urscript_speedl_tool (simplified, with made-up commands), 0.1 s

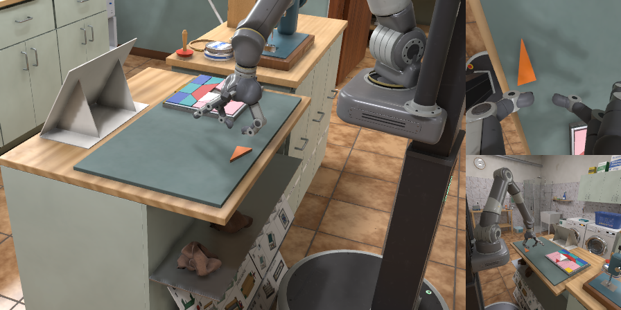R 47 690 1430, -7 100 5, -84 -9 53, 31, tips 0 -28 158, 30 125 157, 0 26 160, -30 125 157. Base. Camera 756, 2 48 88, 100 -5 0

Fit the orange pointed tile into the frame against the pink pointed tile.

speedl(in_tool([0.130, -0.109, 0.049, -0.09, 0.05, -0.33]), a=5)
rq_move(204)
set_thumb([0.000, 0.000, 0.000])
set_index([0.000, 0.000, 0.000])
set_middle([0.000, 0.000, 0.000])
set_ring([0.000, 0.000, 0.000])
set_base([0.000, 0.000, 0.00])
